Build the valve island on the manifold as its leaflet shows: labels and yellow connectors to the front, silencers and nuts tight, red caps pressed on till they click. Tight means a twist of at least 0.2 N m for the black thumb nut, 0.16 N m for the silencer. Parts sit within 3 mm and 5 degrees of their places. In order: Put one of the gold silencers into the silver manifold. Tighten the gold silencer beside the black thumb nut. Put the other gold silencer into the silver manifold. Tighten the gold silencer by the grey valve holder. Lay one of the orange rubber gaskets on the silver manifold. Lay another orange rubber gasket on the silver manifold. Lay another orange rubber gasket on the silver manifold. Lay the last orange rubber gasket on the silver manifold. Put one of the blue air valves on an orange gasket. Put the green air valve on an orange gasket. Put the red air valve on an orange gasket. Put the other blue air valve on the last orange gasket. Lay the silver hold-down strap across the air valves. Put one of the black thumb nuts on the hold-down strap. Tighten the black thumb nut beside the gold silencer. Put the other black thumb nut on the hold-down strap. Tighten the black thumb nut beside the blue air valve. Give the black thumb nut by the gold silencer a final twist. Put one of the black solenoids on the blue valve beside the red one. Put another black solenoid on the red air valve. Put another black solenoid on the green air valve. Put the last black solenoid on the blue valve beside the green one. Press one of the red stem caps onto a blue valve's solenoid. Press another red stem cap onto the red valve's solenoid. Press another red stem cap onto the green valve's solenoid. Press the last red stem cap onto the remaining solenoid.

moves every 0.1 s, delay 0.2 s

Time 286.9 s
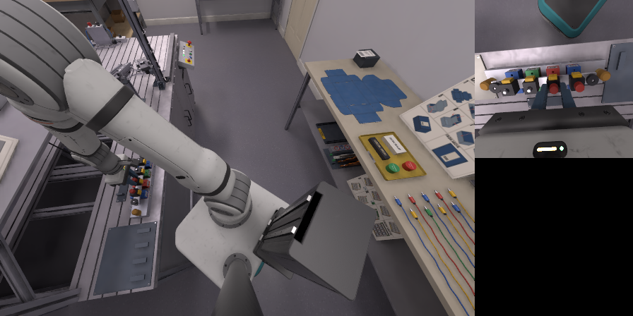C561 R389662313500600500514500401025e440528298

R501484525
R501493539
R502502549
R502509555
R501511556
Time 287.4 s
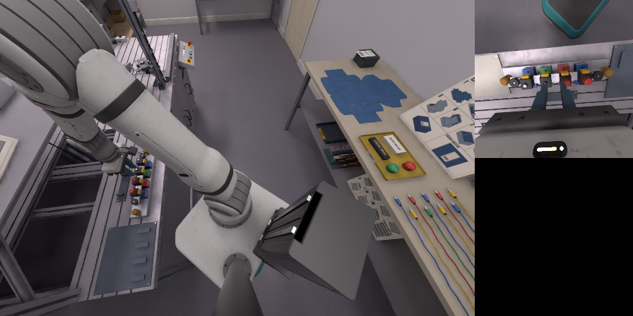C561 R389654323500600500514500401025e446525301

R502511555
R502511554
R502511555
R502512555
R502512555
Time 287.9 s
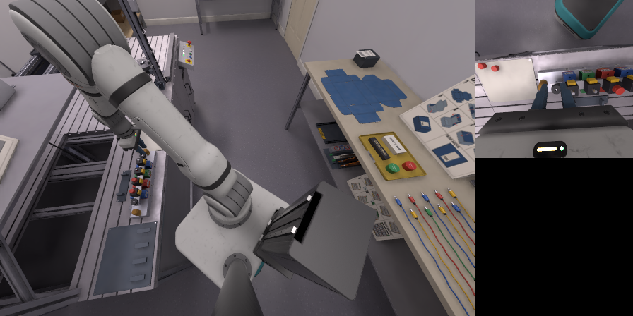C561 R390659351500600499514499401025e442532317

R502513554
R501516553
R502519550501500500500
R501520540
R501520528
